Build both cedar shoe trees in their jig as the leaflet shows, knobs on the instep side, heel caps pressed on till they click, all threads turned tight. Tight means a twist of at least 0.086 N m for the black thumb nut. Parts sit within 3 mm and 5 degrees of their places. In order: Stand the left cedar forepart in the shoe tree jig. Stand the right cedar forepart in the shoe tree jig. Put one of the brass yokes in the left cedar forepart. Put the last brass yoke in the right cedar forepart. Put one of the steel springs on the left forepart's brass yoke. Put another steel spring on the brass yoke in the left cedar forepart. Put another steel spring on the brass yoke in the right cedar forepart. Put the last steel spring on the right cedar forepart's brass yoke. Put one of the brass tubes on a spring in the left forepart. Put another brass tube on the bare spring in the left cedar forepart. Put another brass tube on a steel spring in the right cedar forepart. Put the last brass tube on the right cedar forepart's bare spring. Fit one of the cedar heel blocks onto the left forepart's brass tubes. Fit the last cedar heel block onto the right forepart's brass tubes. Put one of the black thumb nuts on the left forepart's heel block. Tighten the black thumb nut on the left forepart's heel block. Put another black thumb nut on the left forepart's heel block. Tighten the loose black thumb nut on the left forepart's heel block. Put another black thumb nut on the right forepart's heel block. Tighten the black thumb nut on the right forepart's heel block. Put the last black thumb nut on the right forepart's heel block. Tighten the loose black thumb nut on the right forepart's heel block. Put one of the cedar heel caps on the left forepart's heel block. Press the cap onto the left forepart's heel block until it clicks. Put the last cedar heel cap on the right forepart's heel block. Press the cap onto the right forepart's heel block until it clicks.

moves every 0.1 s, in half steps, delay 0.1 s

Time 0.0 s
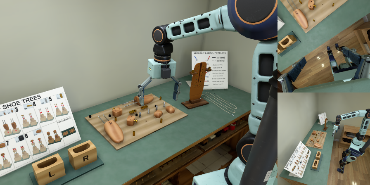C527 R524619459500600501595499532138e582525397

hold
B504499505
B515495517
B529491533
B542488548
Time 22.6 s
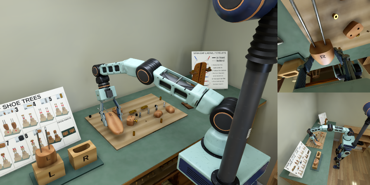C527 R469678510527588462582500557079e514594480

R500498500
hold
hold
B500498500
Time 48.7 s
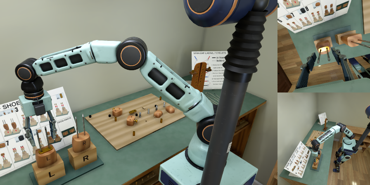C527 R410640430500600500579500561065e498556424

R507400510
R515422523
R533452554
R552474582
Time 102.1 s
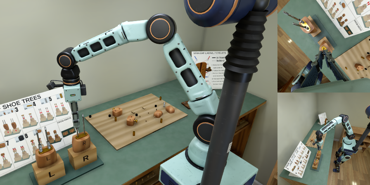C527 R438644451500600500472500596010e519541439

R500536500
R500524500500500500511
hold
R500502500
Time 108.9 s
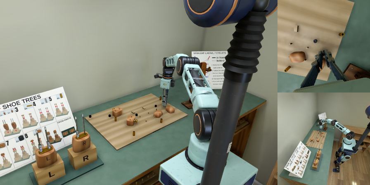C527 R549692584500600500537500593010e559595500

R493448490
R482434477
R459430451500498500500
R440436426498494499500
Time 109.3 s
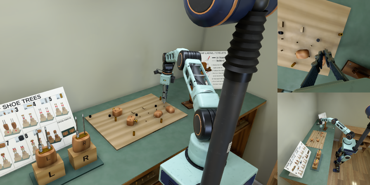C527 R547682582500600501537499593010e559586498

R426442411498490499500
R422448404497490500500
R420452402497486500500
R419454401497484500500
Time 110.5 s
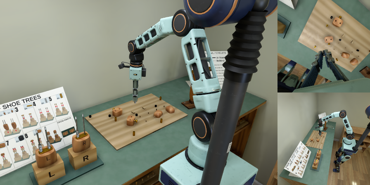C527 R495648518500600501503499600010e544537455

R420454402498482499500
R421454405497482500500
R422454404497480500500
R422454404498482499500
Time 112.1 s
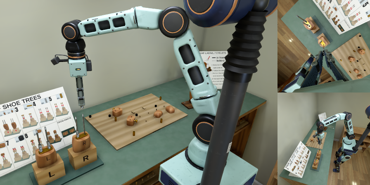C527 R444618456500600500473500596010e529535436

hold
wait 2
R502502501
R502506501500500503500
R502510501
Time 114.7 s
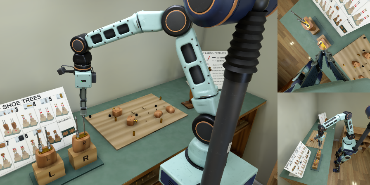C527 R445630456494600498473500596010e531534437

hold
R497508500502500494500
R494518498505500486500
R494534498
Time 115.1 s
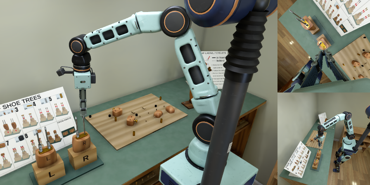C527 R445631456497600499473500596010e530535437

R497546500
R502554501500500500500
R502558501
R500558500
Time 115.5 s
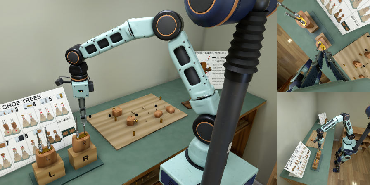C527 R444644456500600500473500596010e523539440

R500550500
R500536500
R500522500500500500511
R500510500
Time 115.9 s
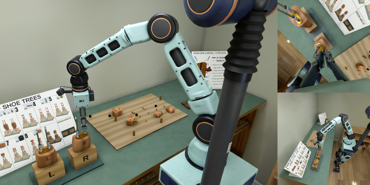C527 R444652456500600500473500596013e521541441

hold
hold
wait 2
R500488500
R500472500
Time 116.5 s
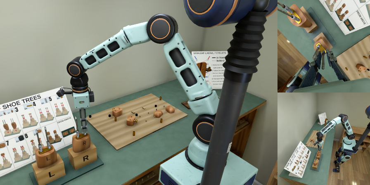C527 R444652456501600500473500596021e521541441

R501446498
R500424500
R500408500
R502406501500500500504
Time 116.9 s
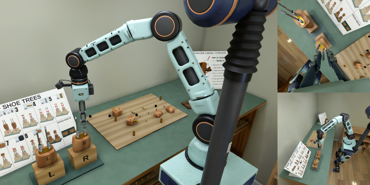C527 R444641456500600500473500596021e524538439

R510430507
R519456519
R537492537
R557522551
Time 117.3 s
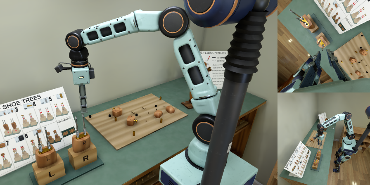C527 R446625458500600500473500596025e530535437

R572546565
R580560570
R581566572
R581568572
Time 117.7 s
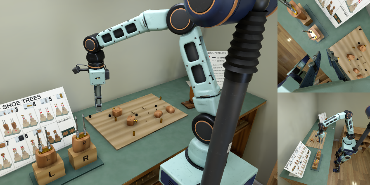C527 R463636473500600500473500596025e538532440

R581572572
R579574572
R577576571
R577580568
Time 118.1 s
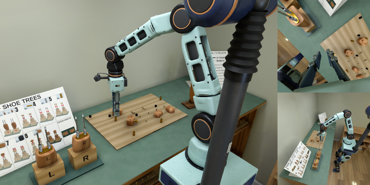C527 R481652489500600500473500596025e541534448

R572586565
R565588557
R551584545
R535572530
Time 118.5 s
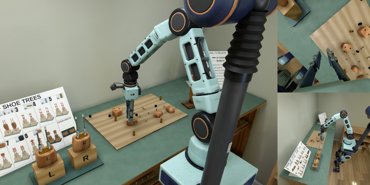C527 R495669501500600499472501596025e541539457

R518552516
R505534506
R502516501
hold
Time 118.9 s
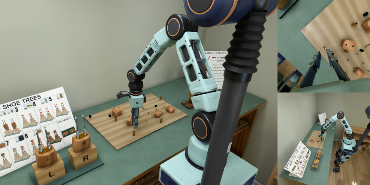C527 R500681506500600499472501596025e540545464

hold
hold
hold
R497510500
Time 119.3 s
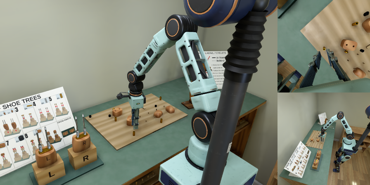C527 R500682506500600500472500596025e540545465

R496524502
R495542504
R496554502
R499548502502502501500
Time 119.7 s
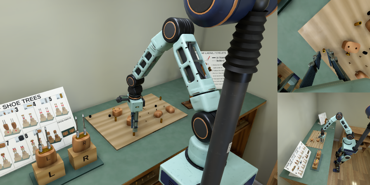C527 R499690506501600500472500596025e536550469

R500530500
R501512498
R500504500
hold
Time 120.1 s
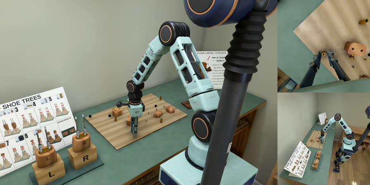C527 R499694506500600500473500596026e535552470

hold
R500500500500500500474
hold
hold
hold
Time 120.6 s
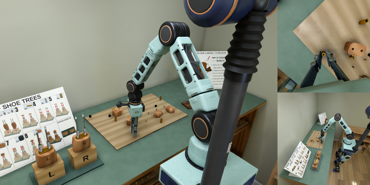C527 R499694506500600500473500596012e535552470

R500500500
hold
hold
hold
R500486500
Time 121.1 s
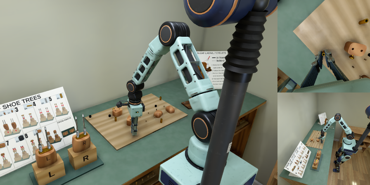C527 R499694506500600500473500596011e535552470

R498470499
R494444495
R487420488
R472402474
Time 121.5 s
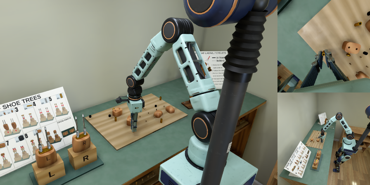C527 R498685505500600501473499596011e537548467

R457394461
R444392452498498499500
R437396447
R432398443
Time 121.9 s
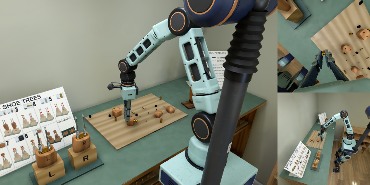C527 R486659495500600501473499596011e541536450

R431402442
R429408438
R425412436
R421416432
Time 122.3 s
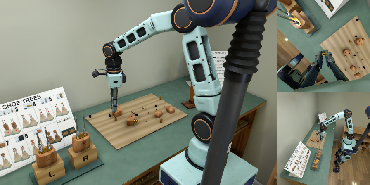C527 R470638481500600501473499596011e540532440

R417424430
R411432425
R408440423
R406452422
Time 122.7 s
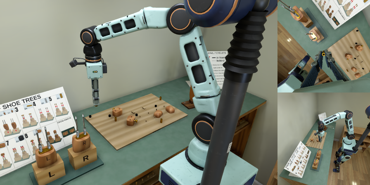C527 R451622465500600501473499596011e533533437

R403462419
R400474417
R398484413
R399500414
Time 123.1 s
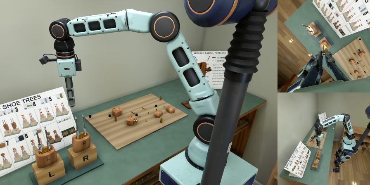C527 R430615447501600501473500596011e517541435

R401510418499500502500
R411518428
R428522440
R452518460
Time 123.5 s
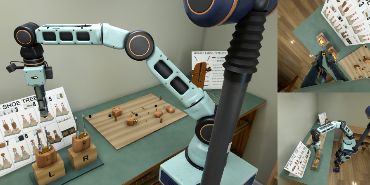C527 R413618432501600500473500596011e502552430

R472510477
R487504491
R495502496
hold
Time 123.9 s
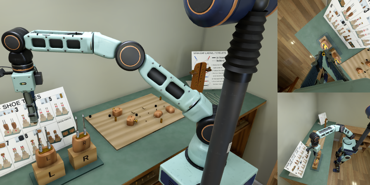C527 R407620427500600500473500596011e495560427

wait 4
R500502500
R500508500499500502500
R500512500
R503510500499500504500
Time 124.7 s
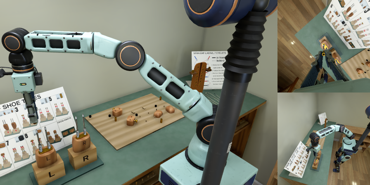C527 R407621427499600500473500596011e495559427

R501510498
R503510500499500504500
R499512502
R500510503499500502500
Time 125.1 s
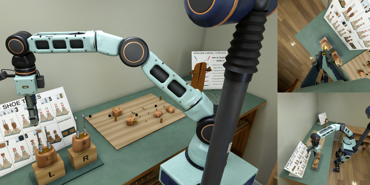C527 R407623427497600500473500596011e498556428

R500512500498500503500
R501512498
R503510500
R500510500
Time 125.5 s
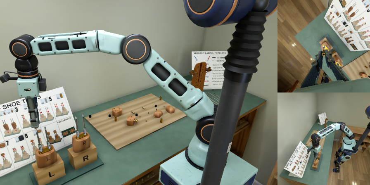C527 R407626427494600498473500596011e499555429

R499510502
R500512500
R502512501
R502510501500500503500
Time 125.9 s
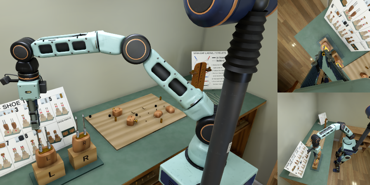C527 R407628427495600498473500596011e499555429

R502510501
R500510500500500500500
R500512500
R500512500
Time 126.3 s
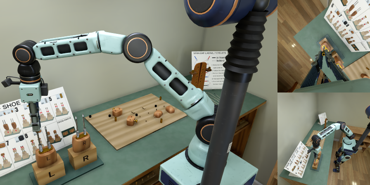C527 R408630428494600498473500596011e500554430

R503508500
hold
R500500500
hold
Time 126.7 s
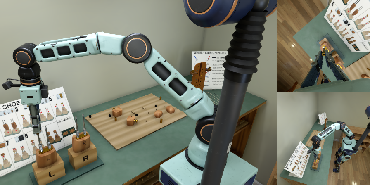C527 R408632427494600498473500596011e500554430

hold
R496508499502500494500
R493516500504500488500
R496530499503500490500
R498540499
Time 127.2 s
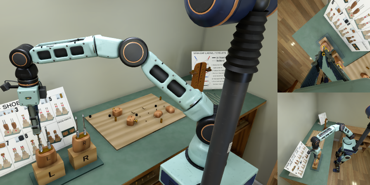C527 R407635427500600500473500596011e495560428

R502542501
R502542501
R500534500
R500522500500500500512
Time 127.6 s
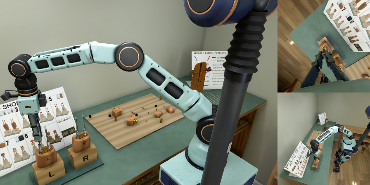C527 R407643427500600500473500596011e494561429

hold
R500502500
hold
hold
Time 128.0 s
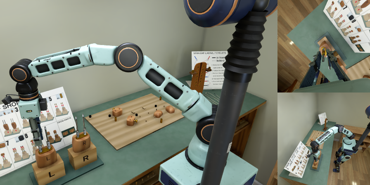C527 R407646427500600500473500596023e494562429

hold
R500488500
R500472500
R500448500
R500428500500500500503
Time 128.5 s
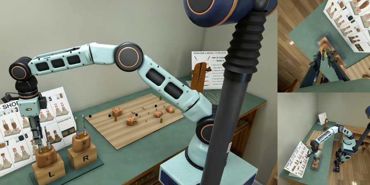C527 R407643427500600500473500596023e494561429

R500416503
R507420510
R520438534500498500500
R535462560500496500500
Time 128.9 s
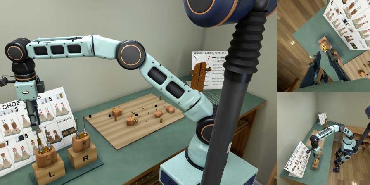C527 R407626428500600500473500596026e496559428

R548484587500494500500
R556502600500492500500
R561518606500488500500e549470555
R561528606501486498500
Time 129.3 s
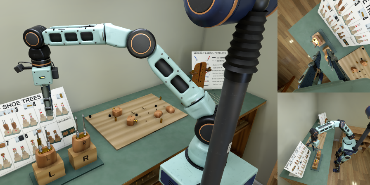C527 R417622446499600500469500595026e505551436

R560536608501484498500
R558542604500484500500
R557550601500484500500
R557552601501484498500
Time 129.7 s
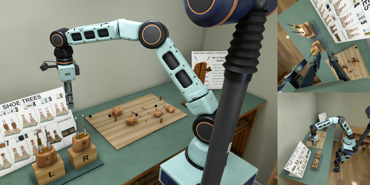C527 R432631472499600500456500590026e517547449

R555554597501484498500
R554558596500484500500
R555562597500482500500
R554562596502482501500
